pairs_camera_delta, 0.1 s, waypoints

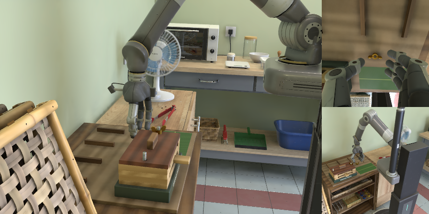R -87 74 1334, -3 96 29, 19 -28 94, 59, tips 0 -42 176, 30 41 178, 0 40 178, -30 40 178. Base. Camera 545, 3 -95 -30

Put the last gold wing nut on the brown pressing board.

position x=+0 y=+3 z=+1 rotation rx=+0.0 ry=+0.0 rz=+0.1 grip=+1 thumb thumb_x=+0 thumb_y=+0 thumb_z=+0 index index_x=+0 index_y=-1 index_z=+0 middle middle_x=+0 middle_y=-1 middle_z=+0 ring ring_x=+0 ring_y=-1 ring_z=+0 | base forward=+0 left=+0 turn_left=+0.0
